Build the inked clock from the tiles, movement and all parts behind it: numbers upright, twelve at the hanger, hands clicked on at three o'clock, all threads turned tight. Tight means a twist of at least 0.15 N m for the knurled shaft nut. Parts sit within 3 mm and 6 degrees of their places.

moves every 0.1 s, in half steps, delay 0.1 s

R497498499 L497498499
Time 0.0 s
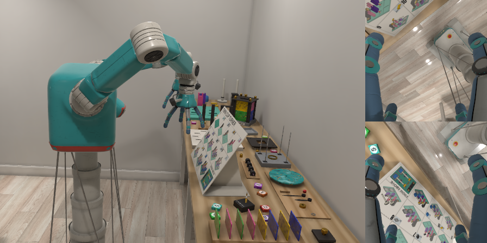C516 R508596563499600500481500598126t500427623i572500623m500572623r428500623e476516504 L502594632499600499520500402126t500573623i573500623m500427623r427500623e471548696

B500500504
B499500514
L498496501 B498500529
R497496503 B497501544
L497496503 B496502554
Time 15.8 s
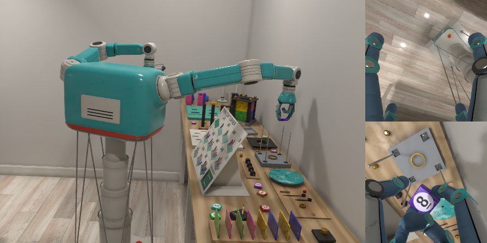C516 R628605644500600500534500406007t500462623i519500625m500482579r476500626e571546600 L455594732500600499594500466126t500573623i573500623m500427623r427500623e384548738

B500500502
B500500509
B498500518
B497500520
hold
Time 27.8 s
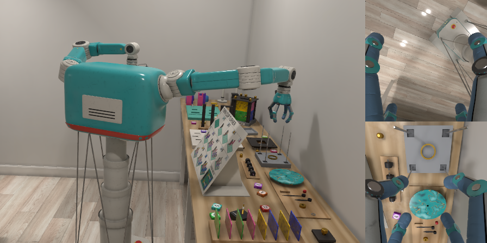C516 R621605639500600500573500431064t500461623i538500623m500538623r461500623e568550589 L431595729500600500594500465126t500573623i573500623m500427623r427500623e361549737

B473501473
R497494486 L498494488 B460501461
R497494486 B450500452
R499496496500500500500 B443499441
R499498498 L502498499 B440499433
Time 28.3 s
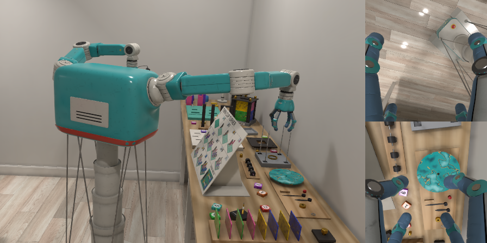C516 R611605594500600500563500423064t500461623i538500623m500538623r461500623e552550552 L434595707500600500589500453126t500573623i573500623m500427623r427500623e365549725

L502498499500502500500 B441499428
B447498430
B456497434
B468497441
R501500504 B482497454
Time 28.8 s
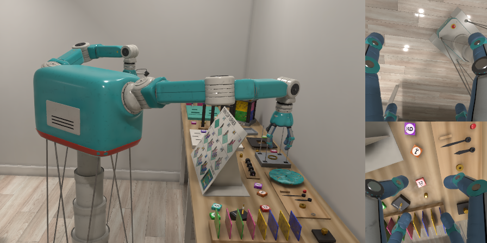C516 R593605542500600500551500414064t500461623i538500623m500538623r461500623e529550510 L436594681500600500580500440126t500573623i573500623m500427623r427500623e371549710

hold
R504500505 L502500506
R503498508 L500500504500498500500
hold
hold
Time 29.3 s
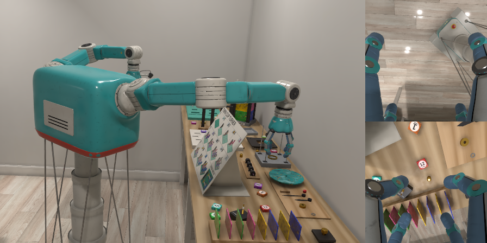C516 R590605532500600500546500411064t500461623i538500623m500538623r461500623e524550502 L441595679500600500577500436126t500573623i573500623m500427623r427500623e376549710

hold
hold
hold
hold
hold
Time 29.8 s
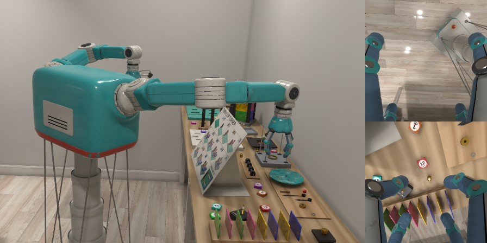C516 R590605532500600500546500411064t500461623i538500623m500538623r461500623e524550502 L440595679500600500577500436126t500573623i573500623m500427623r427500623e376549710

R497522499500502500500 B500500500
R497548499
R495578498500504500500
R493600498500508500500e507488514
R492612496500508500500e518488525
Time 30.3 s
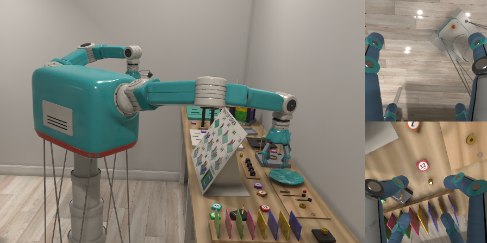C516 R589618531500600500544500410064t500461623i538500623m500538623r461500623e524550502 L440595679500600500577500436126t500573623i573500623m500427623r427500623e376549710

R492612496503508501500
R494590496502506499500
R496562495500504500500
R495530498500502500500
hold
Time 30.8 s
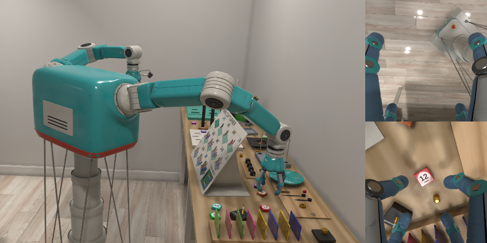C516 R588642530500600500539500408064t500461623i538500623m500538623r461500623e530549510 L440595679500600500577500436126t500573623i573500623m500427623r427500623e376549710

hold
hold
R499518498r501500500
R501542497
R501564497500502500500e526522531
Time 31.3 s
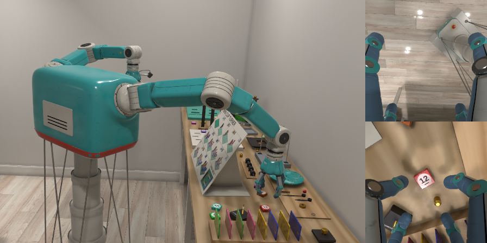C516 R588646530500600500539500408064t500461623i538500623m500538623r462500623e532550512 L440595679500600500577500436126t500573623i573500623m500427623r427500623e376549710

R501576497e529534532
R499568496e522534526
R499546498e514528516
R500520500e508514510
hold
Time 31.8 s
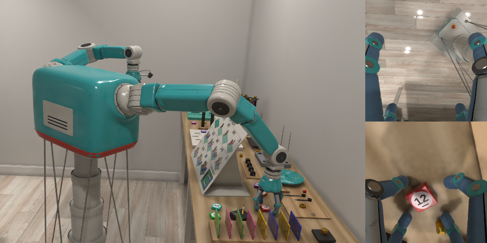C516 R588661530500600500538500407064t500461623i538500623m500538623r462500623e537557518 L440595679500600500577500436126t500573623i573500623m500427623r427500623e376549710

R500498500
hold
Rt500505500i496500500m500496500r504500500
Ri495500500m500495500r505500500
Rt500505500m500495500r505500500
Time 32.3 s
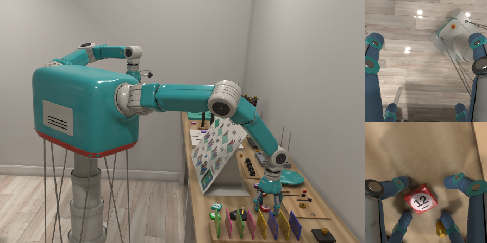C516 R588661530500600500538500407058t500465623i536500623m500536623r464500623e537557518 L440595679500600500577500436126t500573623i573500623m500427623r427500623e376549710

Rt500506500i495500500m500495500r505500500
Rt500506500i495500500m500495500r505500500
Rt500506500m500495500r505500500
Rt500506500i496500500m500495500r505500500
Rt500506500i496500500m500495500r505500500
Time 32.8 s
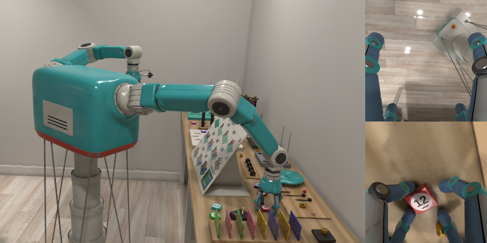C516 R588661530500600500538500407043t500473623i530500623m500530623r471500623e537557518 L440595679500600500577500436126t500573623i573500623m500427623r427500623e376549710

Rt500506500i496500500m500495500r505500500
Rt500506500i496500500m500495500r505500500
Rt500506500i496500500m500495500r505500500
Rt500506500i496500500m500495500r506500500
Rt500501500i496500501m500497500r506500500
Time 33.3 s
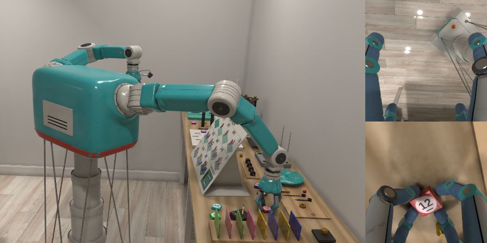C516 R588661530500600500538500407030t500480624i525500623m500524624r477500624e537557518 L440595679500600500577500436126t500573623i573500623m500427623r427500623e376549710

Rt500500499i496500500m500500499r501500499
Ri495500500m500500499r500500499
Ri494500499
Rt500502499i498500499m500498499r503500499
Rt500506498i495500498m500492498r509500497
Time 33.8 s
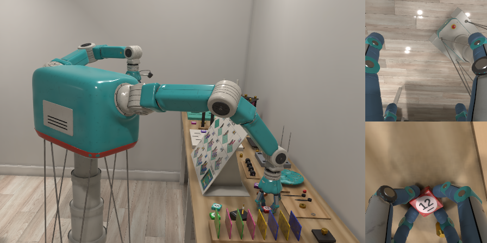C516 R588661530500600500538500407031t500480623i520500623m500524623r477500623e537557518 L440595679500600500577500436126t500573623i573500623m500427623r427500623e376549710

Rt500509496i491500495m500487495r515500494
Rt500510496i487500494m500486494r516500493
R499492498t500506498i492500497m500491497r511500496
R499472498
R498448501500502500500
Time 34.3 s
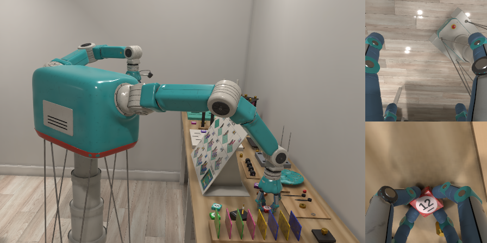C516 R588659530500600500538500407028t500481623i520500623m500523623r479500623e536556517 L440595679500600500577500436126t500573623i573500623m500427623r427500623e376549710

R498418507500510500500t500506497m499491497
R500394517500520500500
R502388533501538502500
R503390548501554502500
R504396558501562502500t500507497i490500496m499489496r512500495
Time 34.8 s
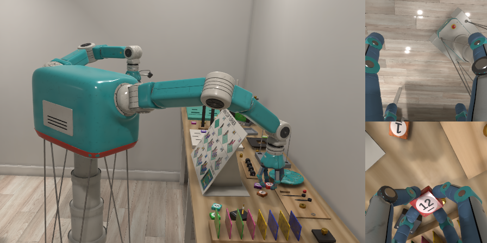C516 R588636535500600500517500401028t500481623i520500623m500523623r479500623e530549510 L440595679500600500577500436126t500573623i573500623m500427623r427500623e376549710

R503398561498568501500t500506498i492500497m499491497r511500496
R501400561498570501500i491500496m499490496
R501402561501568502500i492500497m499491497
R503422548501554502500m499491497
R502446533500538500500
